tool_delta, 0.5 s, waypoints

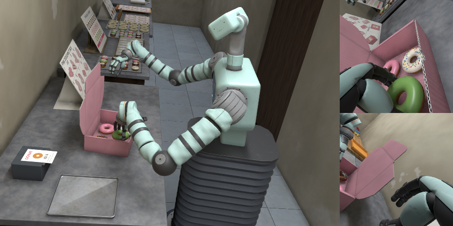R -207 660 1617, -27 87 -42, -47 -50 -73, 35, tips 13 16 104, 18 63 105, 4 63 105. L -123 808 1262, 0 100 0, 46 0 -89, 60, tips 12 -2 105, 18 -75 106, 3 -75 105. Base. Camera 1676, 6 47 88, 99 -13 0

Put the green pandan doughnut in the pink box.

R500500500500500500501t500500500i500500500m500500500 L500500545500500500485t500490500i500507499m500503500 B500500500
